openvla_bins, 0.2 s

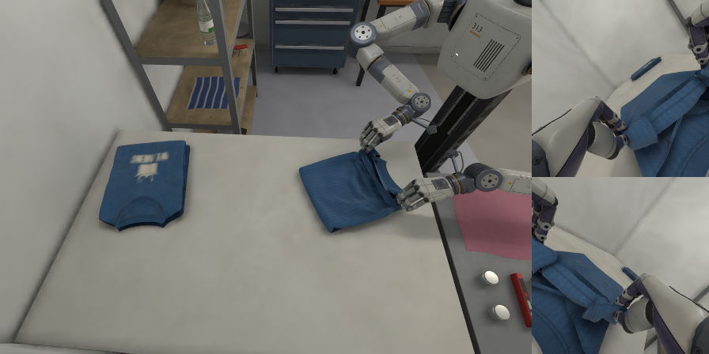R 373 -103 967, -45 67 59, -76 6 -64, 0, tips 13 37 124, 22 50 125, 5 52 126, -13 47 122, -28 49 110. L 434 71 852, -50 53 69, 85 18 49, 0, tips 15 -35 123, 21 -48 125, 5 -46 125, -13 -47 121, -28 -49 109. Base. Camera 1641, -2 -54 -84

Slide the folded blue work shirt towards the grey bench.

131 129 131 128 127 129 1 128 128 128 128 128 128 128 128 128 128 128 128 128 128 128 131 129 131 128 128 128 0 128 128 128 128 128 128 128 128 128 128 128 128 128 128 128 128 128 128
